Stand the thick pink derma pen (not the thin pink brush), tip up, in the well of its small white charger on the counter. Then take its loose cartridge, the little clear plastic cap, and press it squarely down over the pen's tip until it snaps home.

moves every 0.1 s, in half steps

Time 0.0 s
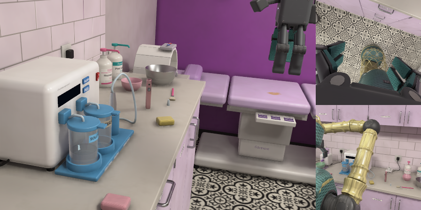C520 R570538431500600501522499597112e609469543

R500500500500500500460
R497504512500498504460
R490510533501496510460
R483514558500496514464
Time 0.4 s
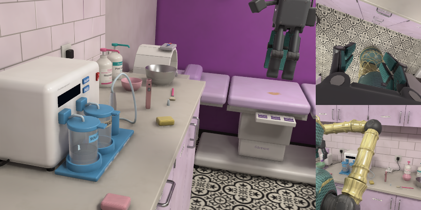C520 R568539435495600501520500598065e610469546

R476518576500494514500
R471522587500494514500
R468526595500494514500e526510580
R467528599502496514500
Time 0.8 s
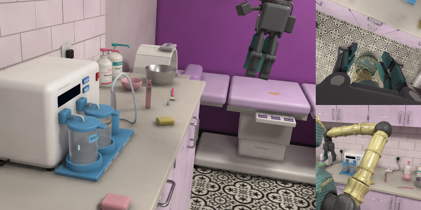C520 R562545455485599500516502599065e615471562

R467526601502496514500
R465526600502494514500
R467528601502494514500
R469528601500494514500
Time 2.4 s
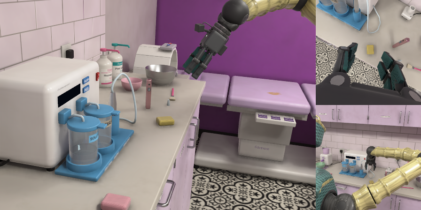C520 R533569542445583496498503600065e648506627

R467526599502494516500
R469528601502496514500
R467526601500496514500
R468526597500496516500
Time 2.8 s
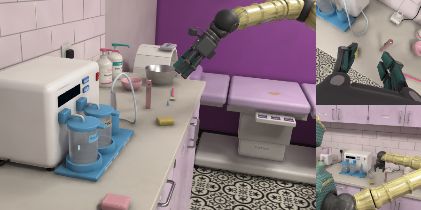C520 R526575564436577494493503600065e659518636

R470524593502496516500e540556531
R474522581502494516500
R478516566500494516500
R484512546500496514500
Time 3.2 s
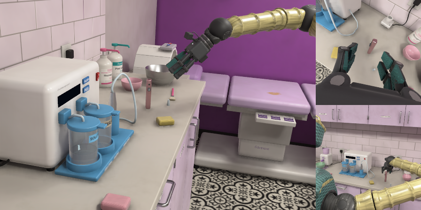C520 R521579581428569491489501599065e667529642

R490506533502496514500
R494504517500496512500
hold
R500498500
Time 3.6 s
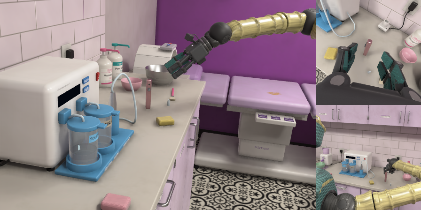C520 R520580584424564489487500599065e670533644

hold
R500498498
hold
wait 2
R500498496
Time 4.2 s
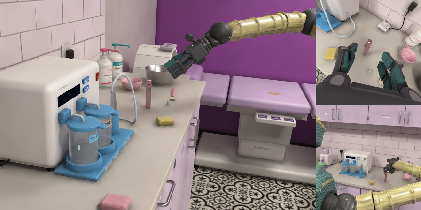C520 R520580584424564490487500599065e670533644

hold
hold
R498502498500500500480
R486514496
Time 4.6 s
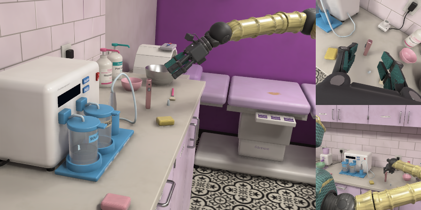C520 R520580584424564490487500599060e670532644

R472528495
R457542493500498500500
R449550492
R449544492
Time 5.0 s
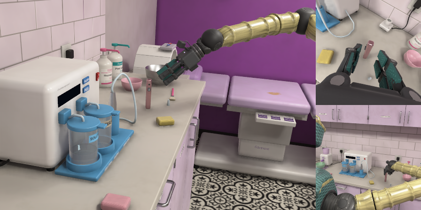C520 R511588583424564489486501599045e661532641

R455534492502500500500e453508488
R465522492
R476514495
R488506499
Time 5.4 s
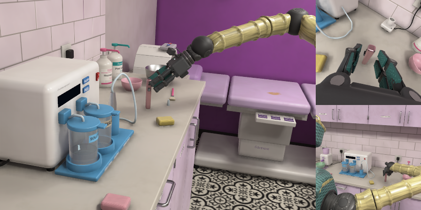C520 R503594582424565489486500599045e652533639

hold
hold
R500498498500500500465
hold
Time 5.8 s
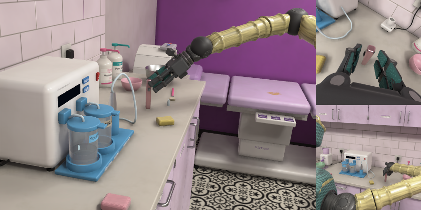C520 R502595582424564489486500599040e652533639

hold
hold
R500498498
hold
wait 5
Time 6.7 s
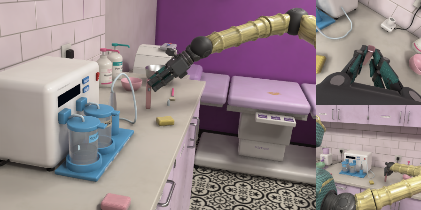C520 R502594581424565489486500599019e652533639

R500480500
R498460500
R494440499500506500500
R486432500500512500500
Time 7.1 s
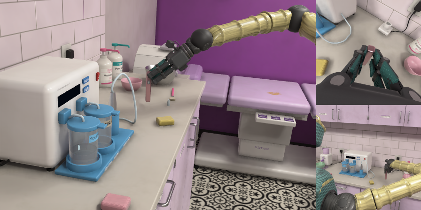C520 R501585582424564491489500599019e652530638

R461430505500514500500
R436438510500514500500e453472472
R414460511500514500500
R404484514500514500500
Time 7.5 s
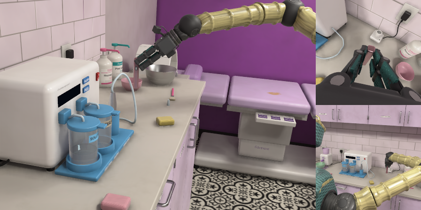C520 R487574584424565498499501600019e642523632

R399498516502514502500
R401502516502514502500
R401502516502514502500e418506449
R399504516502514502500
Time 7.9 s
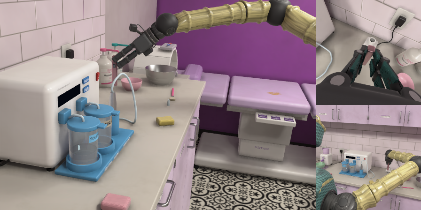C520 R468574588424565505507500600019e624522621

R399506516502514502500
R402504514502514502500
R405502514502514502500
R412502513502516502500
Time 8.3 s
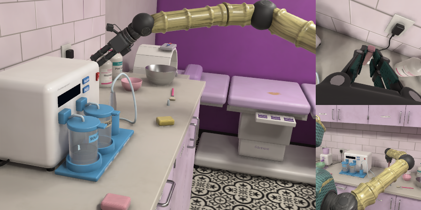C520 R443576591425565514518500598019e606525607

R424502513502516502500
R438502510502514502500
R457500507500514502500
R473500505500514502500
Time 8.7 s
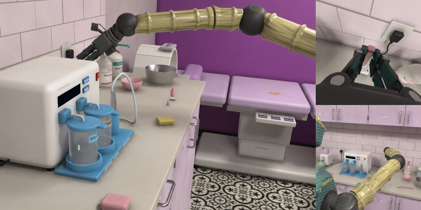C520 R432576593427565520527501596019e593530594

R488500502
R496500501502504500500
R502500502
hold
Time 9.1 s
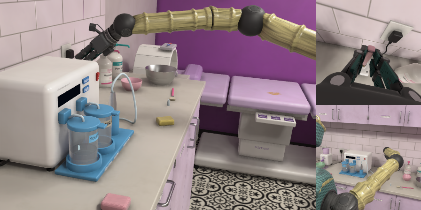C520 R430576594427564524532500595019e591530591

hold
R498502500
R496506501
R496508501
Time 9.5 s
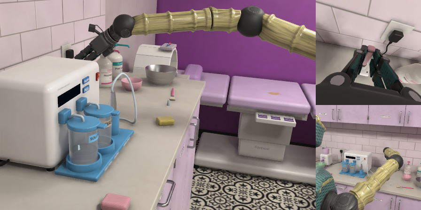C520 R430577594428565524532500595019e591531590

R498508500
R500508498
R502510498
R502510498
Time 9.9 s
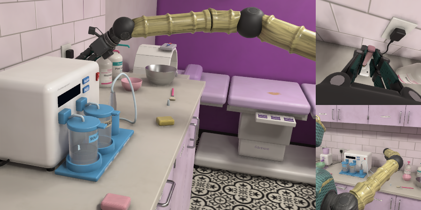C520 R430579594427564524532500595019e591532590

R500510498
R500510498
R500510498
R500510500
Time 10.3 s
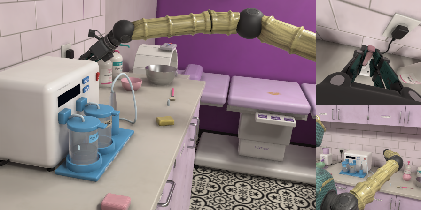C520 R430582594427564524532500595019e590533591

R500510500
R500510498
R502510498
R502510498
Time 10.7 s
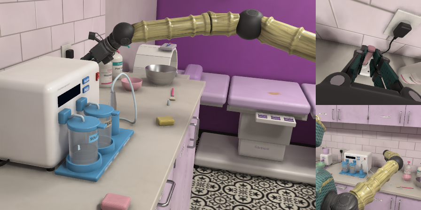C520 R430585594427564524532500595019e590534591

R500510500
R500510500
R500510498
R502510498
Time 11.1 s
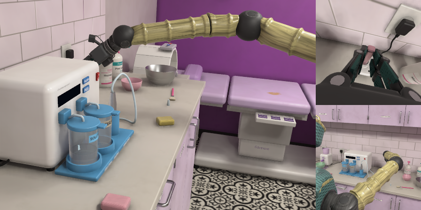C520 R430587594427564524532500595019e590535591

R502510498
R500500498500500500500
hold
hold
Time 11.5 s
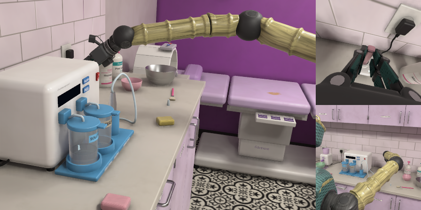C520 R430587594427564524532500595019e590535591

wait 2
R500500500
R500500500500500500526
R500500500500498500500
hold
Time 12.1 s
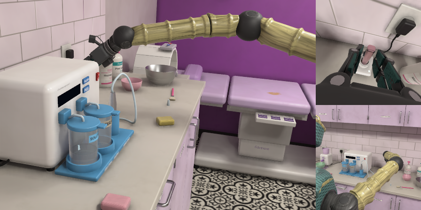C520 R430587594427564524531500595045e590535591

hold
hold
R513496494
R532496488
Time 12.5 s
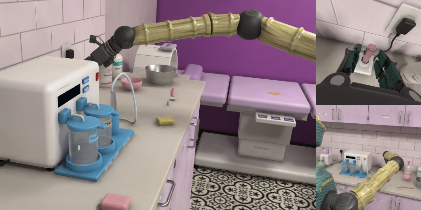C520 R431587593427564524531500595045e591534592

R552496486
R567498480
R583502482
R596508486498500498500
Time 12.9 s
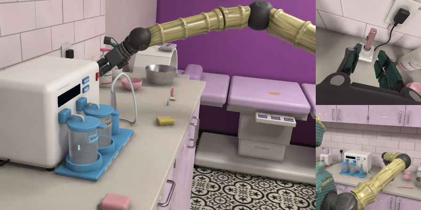C520 R447587590427563524531500595045e601526602

R605516497e572476565
R604522503e574488566
R604526507e575496564
R604526507e575498560
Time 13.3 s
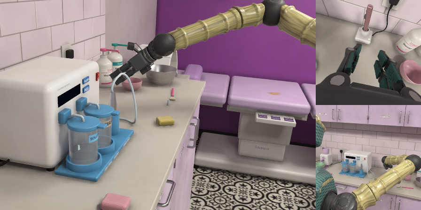C520 R470592591427564524531500595045e618522616

R606526507e576502556
R606526509500500498500e578506554
R604526509e578512552
R604524509e578516550
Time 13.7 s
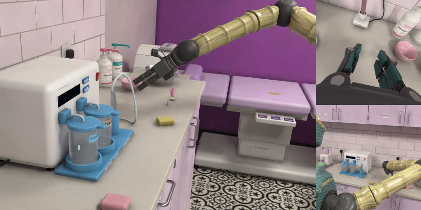C520 R493598592427564524531500595045e635523628

R600526506e577518546
R592524507e572518539
R578520506e563520532
R564516504
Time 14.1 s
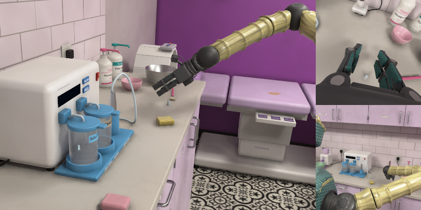C520 R512602594427564524531500595045e650528637

R548512504
R534508504
R520506500
R508502499
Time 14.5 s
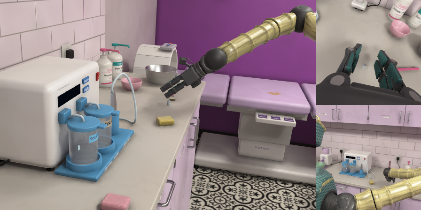C520 R518604594427564524531500595045e657530640

R502500498
hold
hold
R498506500
R496520500
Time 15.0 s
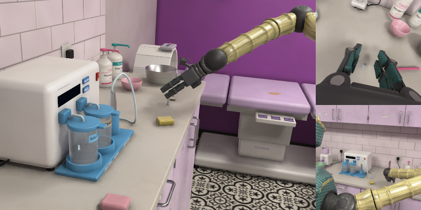C520 R518605594427564524531500595045e657530640

R494530501
R494534501
R496530501
R498522500e494514501
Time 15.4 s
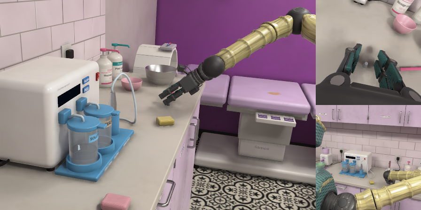C520 R517612595427564524531500595045e654532639

R498512500e496512501
hold
hold
R500498498500500500460
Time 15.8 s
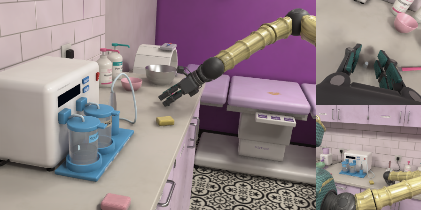C520 R516613595427564524531500595045e654533640

R500498498500500500460
R500500498500500500460
R500500500500500500471
hold
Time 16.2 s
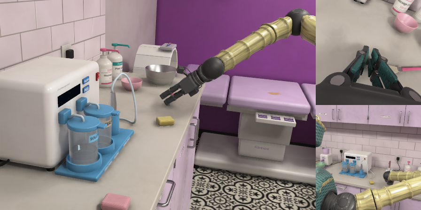C520 R516613595427564524531500595010e654533640

hold
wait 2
R498480498
R492460499
R476442499
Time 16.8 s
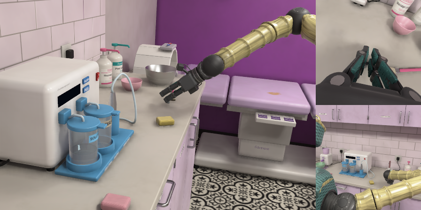C520 R516609595427564524531500595010e654531639

R456436499e478468483
R430440497e453468472
R409446499e436466462
R399448500e429468457
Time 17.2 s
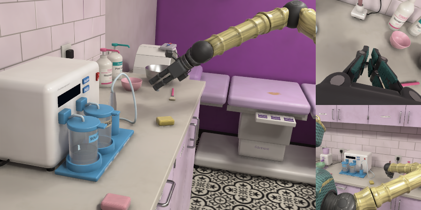C520 R502597595428565524531500595010e645524633

R399448500e429472455
R401448500e429476453
R399450500e430482451
R399450500e428484447
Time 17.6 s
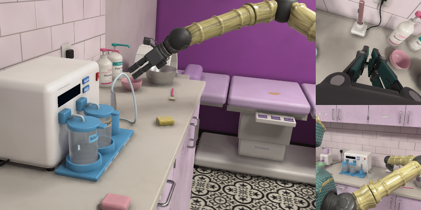C520 R480586596428565524531500595010e630519623

R399450500e428490445
R399450500e429496443
R399452501e427504440
R395460501e421514436
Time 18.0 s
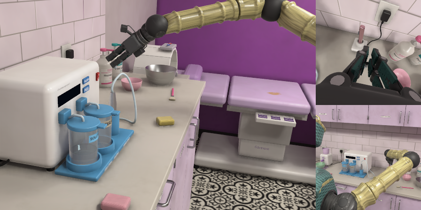C520 R457575596428565523531500595010e614518610

R393468501e418524429
R395480501e417536425
R401490502
R415498501
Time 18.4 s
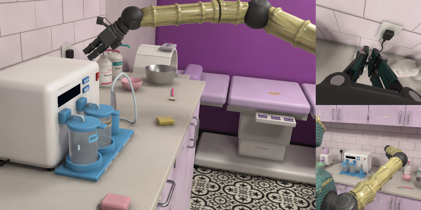C520 R435570596428566523531501595010e595525594

R434504500
R454504500
R469504502
R484502502
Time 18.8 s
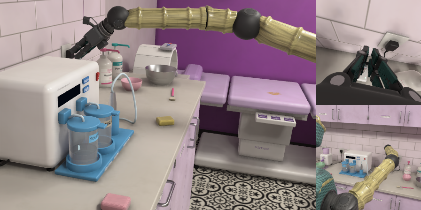C520 R423571596428565523531500595010e585533582

hold
hold
hold
hold
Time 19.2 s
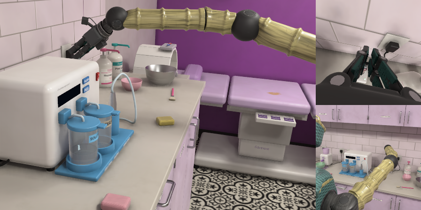C520 R423571596427565523531500595010e585534581

R502502498
R502506500
R502508500
R500510498
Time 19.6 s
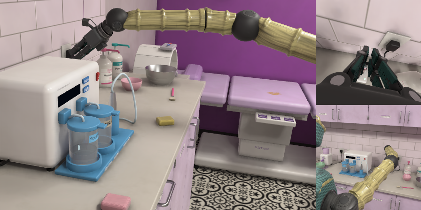C520 R423573596427565524531500595010e585534582

R500510498
R500510498
R500508500
R500510500
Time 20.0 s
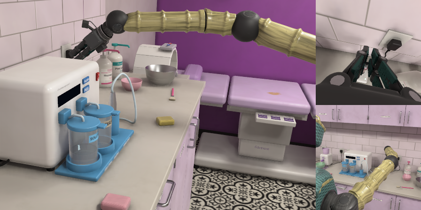C520 R423574596427564524531500595010e585535582

R500514498
R500518500
R498522500
R498528500
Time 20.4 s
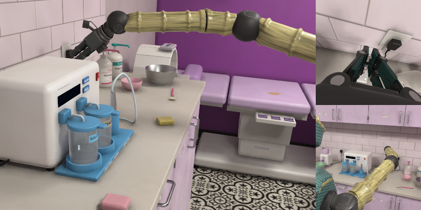C520 R423574596427564524531501595010e585535583

R498532500
R498536500500500498500
R496538500
R496506501500500498500
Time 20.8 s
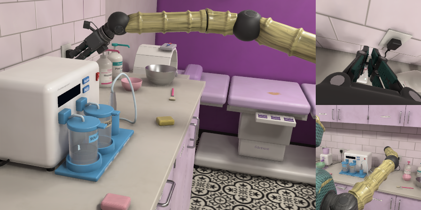C520 R424574596426563524531500595010e585534584

hold
R496506501
hold
hold
hold
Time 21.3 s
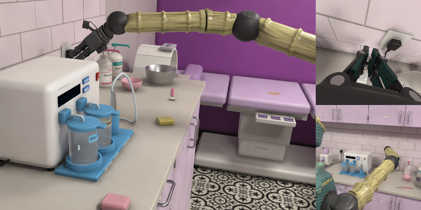C520 R423574596427564524531500595010e585534583

R500500500
hold
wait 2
R500500498500500500540
hold
